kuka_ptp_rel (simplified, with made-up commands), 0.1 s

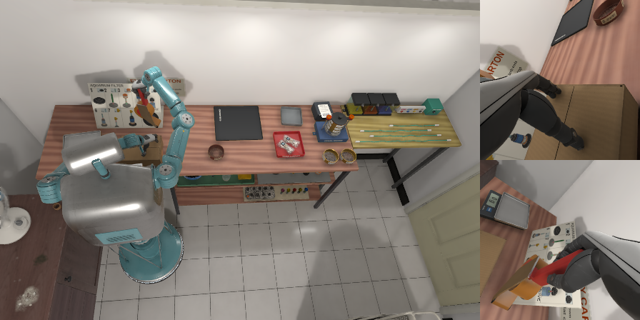R joints 90 24 -58 63 84 -83 -24, 596 -139 377, 2 -7 -100, 52 85 -5, 17, tips 16 30 124, 21 61 125, 4 63 124. L joints 55 0 -77 88 25 -70 34, 426 -133 117, 9 6 -99, -69 73 -1, 91, tips 15 7 125, 21 -99 126, 4 -99 125. Torso joints 426. Base. Camera -605 -333 1734, 46 -17 -87, -19 -98 10

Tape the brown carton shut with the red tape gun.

R: PTP_REL {A1 0.33, A2 -2.52, A3 -0.18, A4 -1.11, A5 1.02, A6 -0.03, A7 0.23}
R: GRIP(1.7)
L: PTP_REL {A1 0.11, A2 0.00, A3 0.07, A4 0.13, A5 0.09, A6 -0.17, A7 0.00}
L: GRIP(75.9)
SET_torso({t1 -1.2})
